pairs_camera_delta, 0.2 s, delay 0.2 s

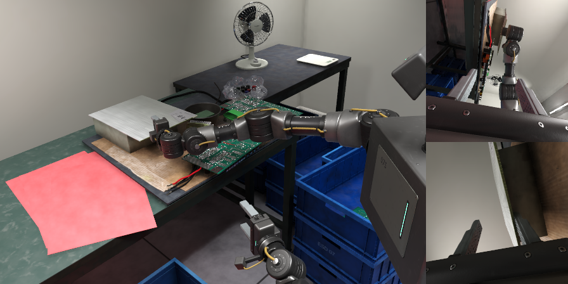R -221 -61 1484, -40 -35 85, 9 91 41, 58. L 89 207 1077, -40 -43 81, -6 -87 -49, 70. Camera 772, -6 -87 -48

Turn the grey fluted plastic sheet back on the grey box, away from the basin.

R: position x=+1 y=-1 z=+0 rotation rx=+0.0 ry=+0.1 rz=+0.0 grip=+34 | L: position x=+0 y=+0 z=+0
